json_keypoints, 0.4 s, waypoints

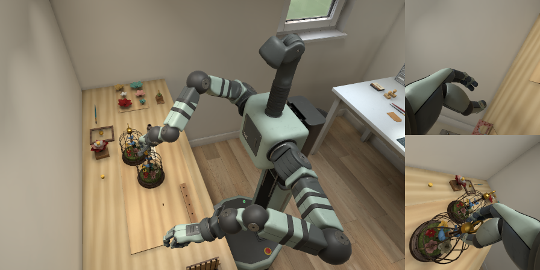R 552 -151 210, -1 0 -100, 38 -93 0, 21, tips 12 22 104, 20 56 105, 5 56 106, -9 36 47. L 530 329 303, 42 2 -91, -88 27 -40, 32, tips 12 -17 104, 20 -62 105, 6 -62 105, -8 -33 55. Base. Camera 579 655 1113, -24 -66 -71, -95 30 4
{"right": {"points": [553.0, -150.8, 329.6, 544.1, -132.2, 209.6, 559.5, -170.2, 209.6], "thumb": [11.7, 22.5, 104.5], "index": [20.2, 56.4, 105.5], "middle": [5.1, 55.8, 105.5], "ring": [-8.7, 36.3, 46.6]}, "left": {"points": [480.5, 326.0, 412.3, 507.5, 335.7, 292.9, 553.4, 321.8, 313.6], "thumb": [12.4, -17.0, 104.2], "index": [19.8, -61.8, 105.4], "middle": [5.6, -61.9, 105.4], "ring": [-8.4, -33.5, 55.3]}, "base": [0.0, 0.0, 0.000]}

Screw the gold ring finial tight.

{"right": {"points": [553.6, -150.0, 329.1, 542.5, -126.5, 209.1, 562.0, -174.3, 209.1], "thumb": [12.4, 17.5, 104.5], "index": [20.2, 60.9, 105.4], "middle": [5.1, 61.8, 105.5], "ring": [-8.7, 33.9, 53.5]}, "left": {"points": [481.0, 326.5, 411.8, 507.9, 336.2, 292.4, 553.9, 322.2, 313.1], "thumb": [12.5, -16.9, 104.2], "index": [19.8, -61.9, 105.4], "middle": [5.5, -61.8, 105.5], "ring": [-8.4, -33.4, 55.3]}, "base": [0.1, 0.0, 0.000]}
